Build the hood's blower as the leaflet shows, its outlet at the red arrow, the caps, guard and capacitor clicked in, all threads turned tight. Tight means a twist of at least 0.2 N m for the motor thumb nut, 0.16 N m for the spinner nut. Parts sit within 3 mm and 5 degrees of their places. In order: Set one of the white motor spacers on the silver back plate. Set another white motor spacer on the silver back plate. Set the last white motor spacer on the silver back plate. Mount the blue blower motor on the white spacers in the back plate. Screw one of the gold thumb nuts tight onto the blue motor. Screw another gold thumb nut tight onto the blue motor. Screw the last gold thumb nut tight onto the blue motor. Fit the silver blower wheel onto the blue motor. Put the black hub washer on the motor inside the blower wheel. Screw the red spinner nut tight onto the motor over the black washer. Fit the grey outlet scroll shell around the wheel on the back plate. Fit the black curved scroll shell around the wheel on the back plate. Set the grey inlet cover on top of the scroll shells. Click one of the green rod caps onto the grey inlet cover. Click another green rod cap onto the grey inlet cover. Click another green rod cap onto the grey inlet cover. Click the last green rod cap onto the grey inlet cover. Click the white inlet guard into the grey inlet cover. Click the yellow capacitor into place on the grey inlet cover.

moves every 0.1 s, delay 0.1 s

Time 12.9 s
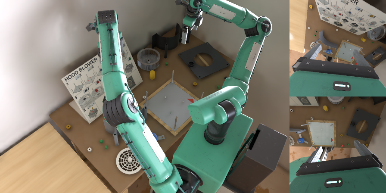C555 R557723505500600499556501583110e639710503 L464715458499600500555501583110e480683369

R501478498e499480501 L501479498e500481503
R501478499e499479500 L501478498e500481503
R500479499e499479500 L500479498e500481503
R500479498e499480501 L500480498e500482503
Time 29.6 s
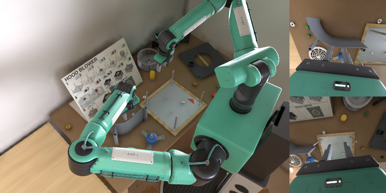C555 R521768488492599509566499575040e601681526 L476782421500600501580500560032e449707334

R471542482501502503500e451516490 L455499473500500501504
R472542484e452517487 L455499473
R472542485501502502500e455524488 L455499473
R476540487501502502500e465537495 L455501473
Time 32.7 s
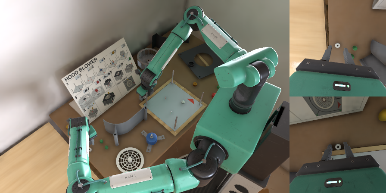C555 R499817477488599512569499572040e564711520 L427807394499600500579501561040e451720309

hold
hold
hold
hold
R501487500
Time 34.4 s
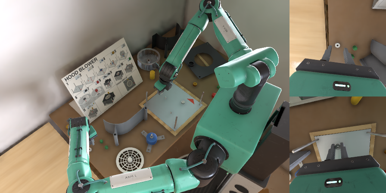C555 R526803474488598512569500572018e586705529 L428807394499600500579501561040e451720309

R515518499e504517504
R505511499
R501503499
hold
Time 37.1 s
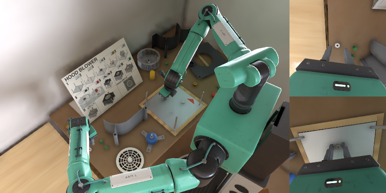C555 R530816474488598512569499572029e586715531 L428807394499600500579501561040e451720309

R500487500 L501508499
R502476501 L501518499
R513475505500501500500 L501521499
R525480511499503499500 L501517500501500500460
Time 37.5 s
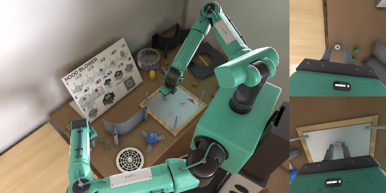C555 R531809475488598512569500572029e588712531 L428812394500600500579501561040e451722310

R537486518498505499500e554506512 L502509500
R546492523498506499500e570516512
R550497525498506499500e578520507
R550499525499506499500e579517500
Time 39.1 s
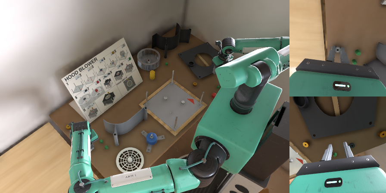C555 R614803514496600504590502543038e702730490 L428816394500600501579500561018e451725310

R549499524499506498500e518499466
R549499524499506498503e514497471
R550501524499507498500e510497476
R548504523499506498500e507497482
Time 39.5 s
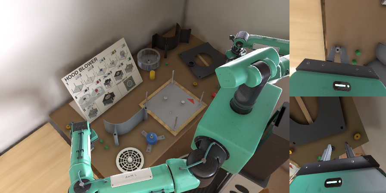C555 R638804526499600501594501533044e711729471 L428816394500600501579500561018e450725310

R537509518499505499500e504501489
R524512512499503499500
R512509506
R504503501501501499500
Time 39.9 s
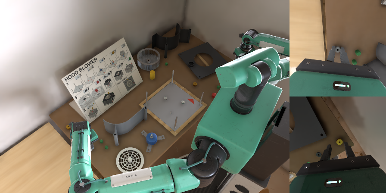C555 R650808532500600499596500529044e712729468 L428816394500600501579500561018e450725310

R501499499
hold
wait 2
R500499499 L500500499
R499499498 L500500498
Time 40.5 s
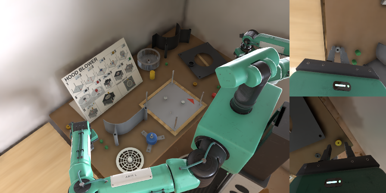C555 R650808532501600500596499528044e712729468 L428816394500600501579500561018e450725310

L500500498
hold
hold
L502491498
L506482497e500489496
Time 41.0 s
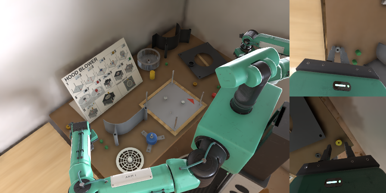C555 R650808532501600500596499528044e712729468 L428816393500600500579500561018e451725310

L521479491
L537482484
L545486481
L547489482
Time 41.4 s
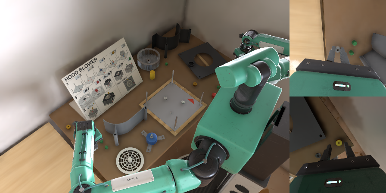C555 R650808532501600500596499528044e712729468 L436808390499600501579500561018e452721303

L549492486e506494485
L549492492
L550491502
L551491511
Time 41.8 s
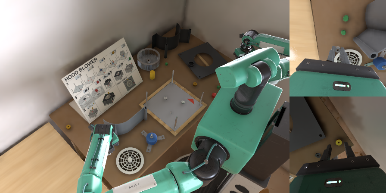C555 R650808532501600500596499528044e712729468 L457804384499600501579500561018e455719296

L549490519499500499500
L546490524e488496538
L544490529e488494547
L542490531
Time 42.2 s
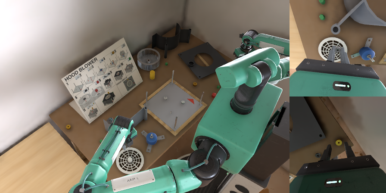C555 R650808532501600500596499528044e712729468 L481800393499600500579501561018e450717313

R501499499 L541490532
L540490533
L538490535e499497558
L537491536e503497559
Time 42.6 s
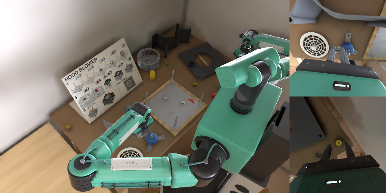C555 R650808532501600500596499528044e712729468 L497796406499600500579501561018e448717331

L537490538e506498558
L536490538e510497557
L535491538
L535492537
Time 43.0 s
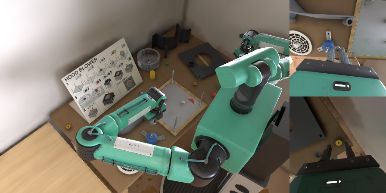C555 R650808532501600500596499528044e712728468 L515792425499600500579501561018e453715363

L534495536
L532499535
L528509530
L524519525e519511534
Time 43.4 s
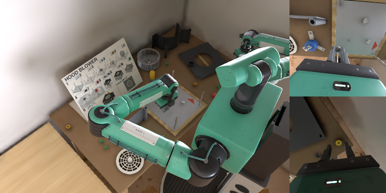C555 R650808532501600500596499528044e712728468 L530791441499600500579501561018e462718383

L516527517
L510530509
L505528503
L501522500
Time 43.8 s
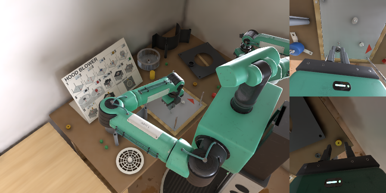C555 R650808532501600500596499528044e712728468 L536802447499600500579501561018e466724390

L500512499
hold
hold
L500499498
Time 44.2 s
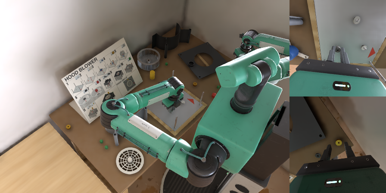C555 R650808532501600500596499528044e712728468 L536808448500600500579500561018e467728391

L500500498
L500503499
L500506499
L500506498500499500500
L500506498
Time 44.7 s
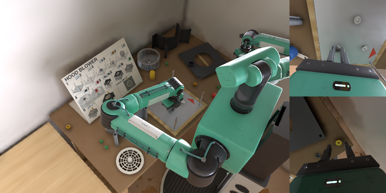C555 R650808532501600500596499528044e712728468 L536810448500600500579500561018e467729391

hold
hold
hold
L501503499
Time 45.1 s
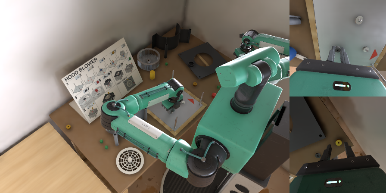C555 R650808532501600500596499528044e712728468 L536811448500600500579500562018e467730391

L500507499
L500508499
L500507499
L501505499
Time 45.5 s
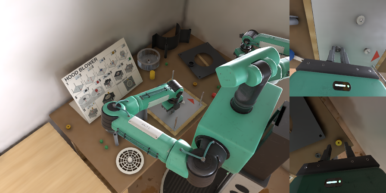C555 R650808532501600500596499528044e712728468 L536815448500600500579500562018e468732391

hold
hold
L500501498500500500511
hold
hold
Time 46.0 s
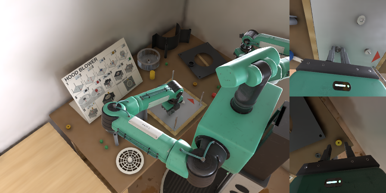C555 R650808532501600500596499528044e712728468 L536815448499600500579500562029e468732391

L501499499
hold
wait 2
L500489499
L499478498e498485499
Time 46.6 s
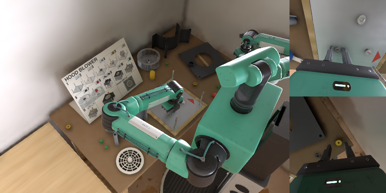C555 R650808532501600500596499528044e712728468 L536815448500600500579500562029e468732391

Re500502501 L495473492e494479493
L490474484
L484476473
L478478465
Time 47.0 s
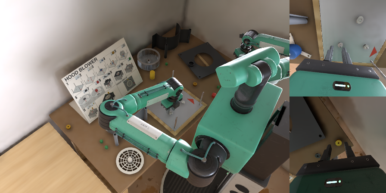C555 R650808532501600500596499528044e713729468 L533804443499600500579500562029e463723384

L475482460
L475484460500500500525
L475485460e484485455
L474487460500500500540e487485453
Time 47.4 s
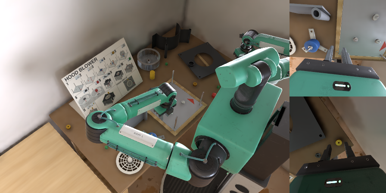C555 R650808532501600500596499528044e712729468 L522796426500600501579500562039e453717364

L474489459499500501528
L475492460
L482499470500500500500
L489506482
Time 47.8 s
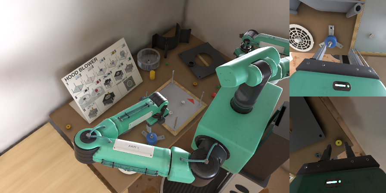C555 R650808532501600500596499528044e712728468 L511792410499600501579500562078e449714343

L495505491
hold
L500500499
hold
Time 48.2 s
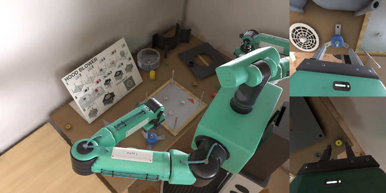C555 R650808532501600500596499528044e712728468 L509794407499600501579500562078e449715340

hold
hold
L500509499
L499520499
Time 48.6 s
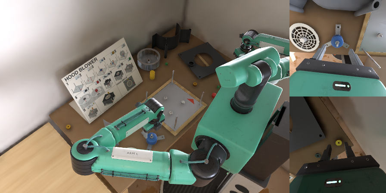C555 R650808532501600500596499528044e712728468 L509796407499600501579500562078e449716341

L499526498500499500500
L499528498e501516506
L500525498
L500521499
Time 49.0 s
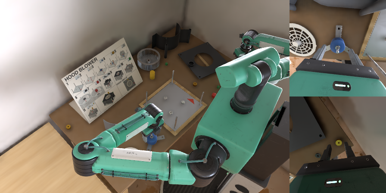C555 R650808532501600500596499528044e712729468 L508806407499600500578501563078e448722342

L500517499
L500514499
L501508499
hold
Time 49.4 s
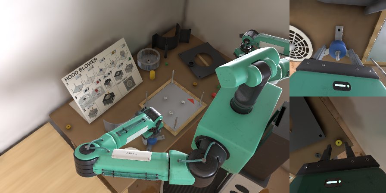C555 R650808532501600500596499528044e712729468 L508813407499600500578500562078e449727343

hold
L500499498500500500460
L500499498500500500460
L500499499500500500460
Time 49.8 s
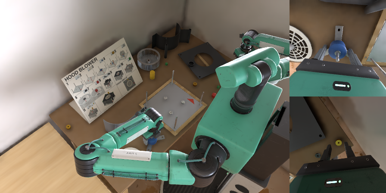C555 R650808532501600500596499528044e712729468 L508814407499600500578500562061e449728343

L500499499500500500460
L500499499500500500490
L500499499500500500490
L500499499500500500490
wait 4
L500487499
L500474499
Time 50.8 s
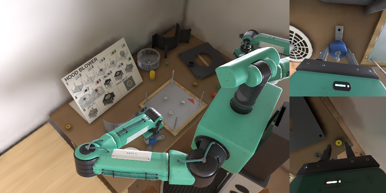C555 R650808532501600500596499528044e712729468 L508813407499600500578501563055e449728343

L501460499e500472496
L501450500e501467496
L501446500e501465493
L501448502e502468494
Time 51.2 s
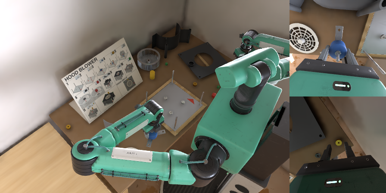C555 R650808532501600500596499528044e712729468 L508795407499600500578501562055e449717341

L505452509e503471504
L511459518e505475519
L517475529e508484538
L522493537e509496549
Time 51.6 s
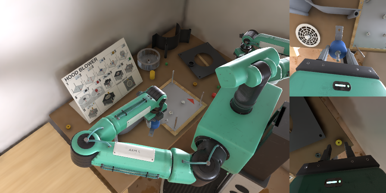C555 R650808532501600500596499528044e712729468 L513777415499600500578501562055e451703348

L523507540e511506553
L523515540e513510552
L523520538e515512549
L523520537
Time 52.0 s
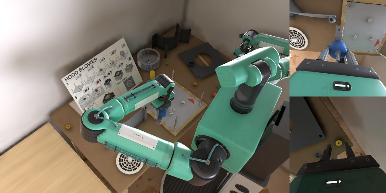C555 R650808532501600500596499528044e712729468 L523783433499600499578501562055e457707371

L523520538
L523520538
L522520536
L520520534
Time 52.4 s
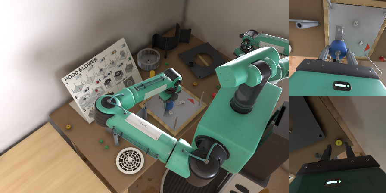C555 R650808532501600500596499528044e712729468 L532791448499600499578501562055e464713386

L518521530e522514530
L516522526
L510520517
L505516508
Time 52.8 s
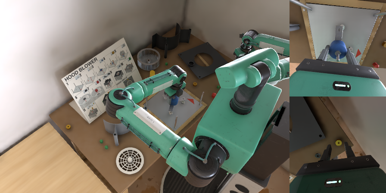C555 R650808532501600500596499528044e713730467 L540802460499600499578501562055e474720399

L501509501
hold
L500498499
hold
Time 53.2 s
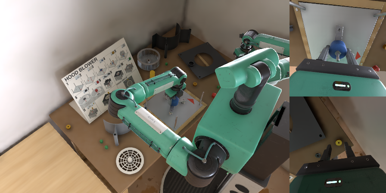C555 R650808532501600500596499528044e713730467 L540805462499600500578501562055e475724401

hold
L500501499
L500504498
L500505498
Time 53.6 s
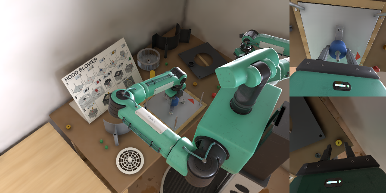C555 R650808532501600500596499528044e713730468 L540807462499600500578501562055e476725401

L501504499
L501501499
hold
hold
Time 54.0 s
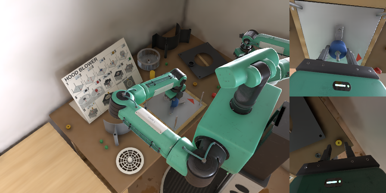C555 R650808532501600500596499528044e713730468 L540809462499600500578501562055e476726401

hold
hold
L500497498
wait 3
L500501499
L500505499
hold
